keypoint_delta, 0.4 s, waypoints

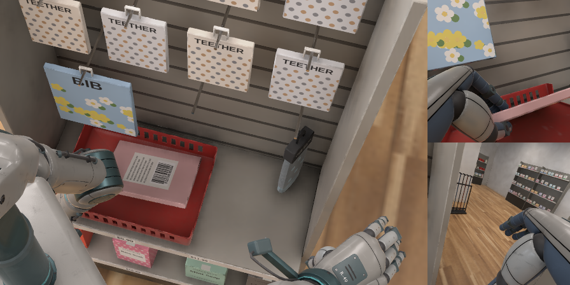R 217 955 334, 15 87 47, 86 -35 37, 93, tips 15 -10 122, 21 103 119, 4 105 123, -13 105 119, -28 102 98. L -196 1574 700, 68 65 34, -21 61 -76, 14, tips 12 -25 124, 22 -52 120, 5 -57 123, -12 -60 120, -28 -65 108. Camera 1664, 2 89 46, 100 -3 0

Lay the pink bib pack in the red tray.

R500500501 L503504503489519477496507505t503507498i500483503m500490499r500490499l500487499
